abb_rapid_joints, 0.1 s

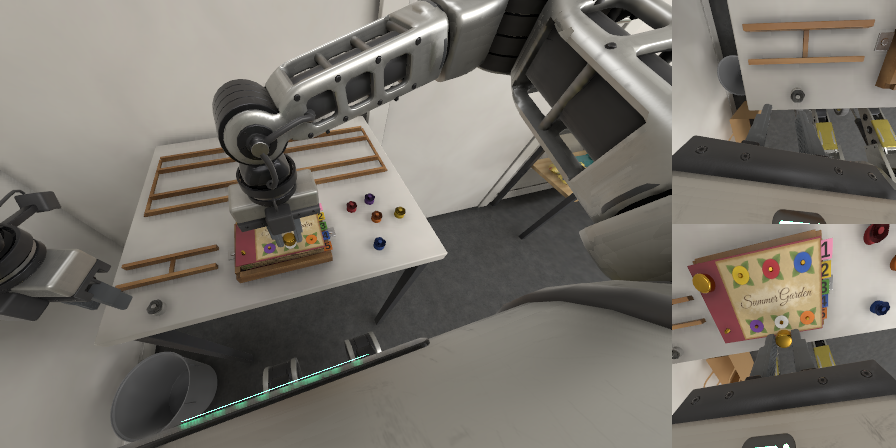R joints 101 16 -103 113 -85 77 -84, 329 -2 874, 0 0 -100, 1 -100 0, 21. L joints 89 78 -94 135 86 -86 40, 304 280 864, 0 0 -100, -29 -96 0, 34. Torso joints 343. Base. Head -17 55. Camera 109 -21 1205, 55 -17 -82, -29 -96 0
T_ROB_R: MoveAbsJ [100.6,15.6,-102.7,113.4,-84.6,77.2,-84.3], vmax, fine, tool0;
T_ROB_R: g_MoveTo 21.4;
T_ROB_L: MoveAbsJ [88.6,78.0,-94.2,134.9,85.8,-86.4,40.4], vmax, fine, tool0;
T_ROB_L: g_MoveTo 34.1;
Set_torso [342.7];
Set_base [0.0,0.0,0.0];
Set_head [-17.0,55.0];

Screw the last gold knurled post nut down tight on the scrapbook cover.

T_ROB_R: MoveAbsJ [99.4,10.5,-100.6,107.8,-84.1,78.9,-107.9], vmax, fine, tool0;
T_ROB_R: g_MoveTo 0.0;
T_ROB_L: MoveAbsJ [88.5,78.1,-94.3,134.9,85.8,-86.4,40.3], vmax, fine, tool0;
